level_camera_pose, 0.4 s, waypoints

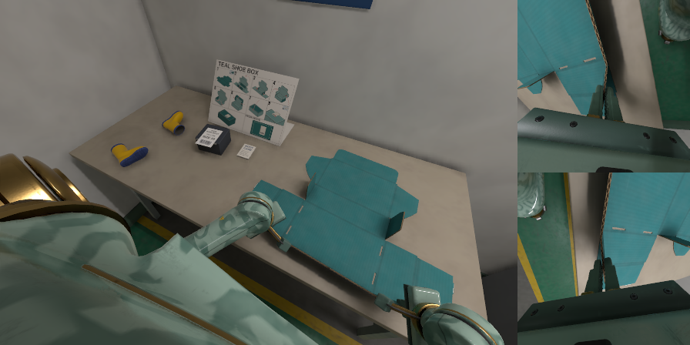R 352 596 74, 22 92 31, 14 -35 93, 6. L 32 590 287, 21 93 31, -86 32 -39, 6. Base. Head 35 50. Camera 1455, 0 77 64, 100 0 0
R588649268522592531514465593006 L508648322521593531414532461006 B500500500 E500500

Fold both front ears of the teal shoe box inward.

R587646276521592532449482584008 L517645322520593531406510532007 B500501500
